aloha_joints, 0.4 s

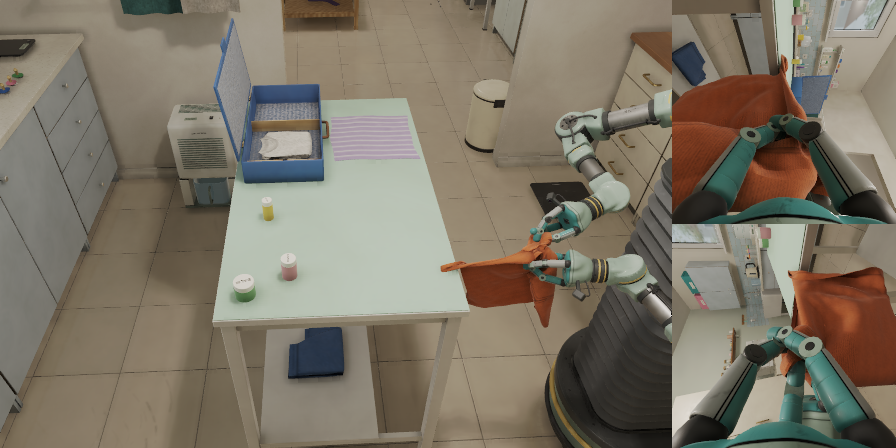R joints 53 35 -96 128 -3 -89 -35, 508 -42 919, 91 35 -23, -37 41 -84, 14, tips 0 8 142, 2 -15 143, 19 10 138. L joints 26 24 -70 110 -28 -67 -53, 537 12 870, 96 -27 -11, 23 45 86, 14, tips 0 -11 141, -16 -9 139, -8 13 144. Torso joints 377. Base. Camera 1054 952 1855, -2 -75 -66, -100 4 -1
[0.457, 0.412, -1.218, 1.919, -0.483, -1.173, -0.926, 0.10, 0.000, -0.011, 0.141, -0.016, -0.009, 0.139, -0.008, 0.013, 0.144, 0.918, 0.609, -1.682, 2.232, -0.045, -1.550, -0.605, 0.10, 0.000, 0.008, 0.142, 0.002, -0.015, 0.143, 0.019, 0.010, 0.138, 0.377, 0.000, 0.000, 0.000]

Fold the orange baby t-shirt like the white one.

[0.432, 0.427, -1.220, 1.958, -0.505, -1.188, -0.919, 0.36, 0.000, -0.028, 0.125, -0.031, 0.018, 0.113, 0.032, 0.019, 0.109, 0.895, 0.618, -1.685, 2.266, -0.039, -1.590, -0.614, 0.38, 0.000, 0.027, 0.125, -0.034, -0.020, 0.109, 0.033, -0.019, 0.112, 0.377, 0.000, 0.000, 0.000]
